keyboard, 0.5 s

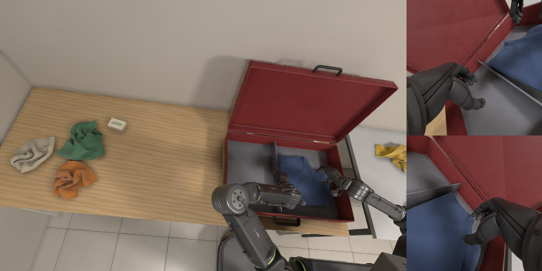R 732 1003 303, -2 100 8, -19 -9 98, 45, tips 13 10 105, 17 68 106, 3 68 106, -11 69 102, -23 71 92. L 478 973 260, 3 100 8, -27 8 -96, 41, tips 12 -13 104, 18 -66 105, 3 -66 105, -11 -66 102, -24 -68 91. Base. Camera 1965, 11 89 45, 99 -12 0

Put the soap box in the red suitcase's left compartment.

L> x1 B 6 104 0.1
